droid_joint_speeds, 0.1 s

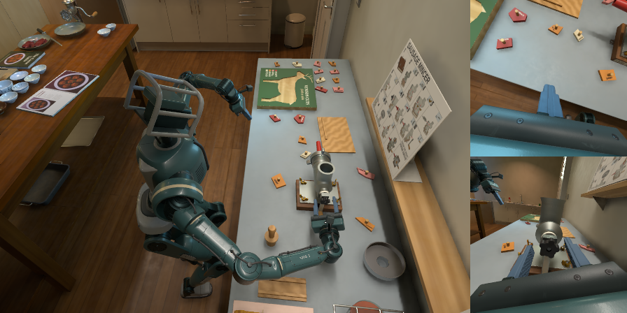R joints 68 50 -74 61 -8 66 -119, 595 -224 138, 25 97 -1, 91 -23 34, 60. L joints 91 82 -67 136 -95 86 47, 389 291 180, 49 -7 -87, -13 -99 0, 0. Torso joints 308. Base. Camera 201 -842 1118, 6 68 -73, 99 -14 -5

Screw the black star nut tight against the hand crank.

[0.01, 0.00, 0.00, -0.02, 0.00, 0.01, 0.01, 0.78, 0.00, 0.00, 0.00, 0.00, 0.00, 0.00, 0.00, 1.00, 0.000, 0.000, 0.000, 0.00]
